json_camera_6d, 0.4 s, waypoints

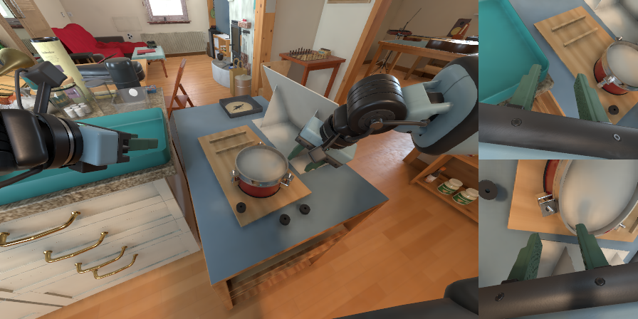R 167 5 438, -22 44 87, -81 -58 8, 44. L -206 -39 340, 26 -12 96, 95 22 -23, 43. Base. Head -8 44. Camera 456, 0 -72 -69
{"right": {"position": [0.167, 0.005, 0.438], "rotation": [-0.541, 0.686, -0.485, -0.810, -0.580, 0.083], "gripper": 0.044}, "left": {"position": [-0.206, -0.039, 0.340], "rotation": [0.182, -0.969, -0.168, 0.948, 0.218, -0.233], "gripper": 0.043}, "base": [0.000, 0.000, 0.000], "head": [-0.132, 0.764]}

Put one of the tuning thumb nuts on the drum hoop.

{"right": {"position": [0.180, 0.032, 0.413], "rotation": [0.275, 0.786, -0.554, -0.955, 0.156, -0.252], "gripper": 0.044}, "left": {"position": [-0.206, -0.039, 0.340], "rotation": [0.181, -0.969, -0.166, 0.949, 0.216, -0.231], "gripper": 0.043}, "base": [0.000, 0.000, 0.000], "head": [-0.132, 0.764]}
